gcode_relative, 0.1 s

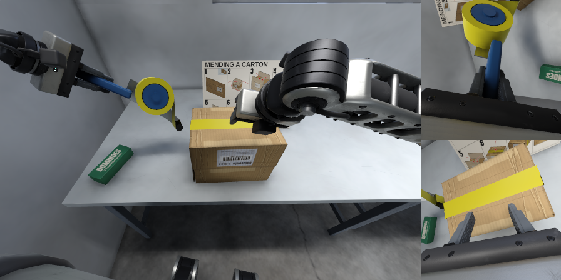R 429 -25 248, 57 22 -79, 14 -98 -16, 65. L 452 361 305, 68 -27 -68, -59 35 -73, 22. Base. Head 10 46. Camera 120 14 487, 69 12 -72, 18 -98 0

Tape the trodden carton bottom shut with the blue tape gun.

T1 G91 G1 X6.6 Y-14.9 Z0.7 A1.8 B3.2 C-1.2 S64.7
T2 G91 G1 X5.6 Y6.2 Z-7.8 A-2.6 B2.0 C4.6 S0.0
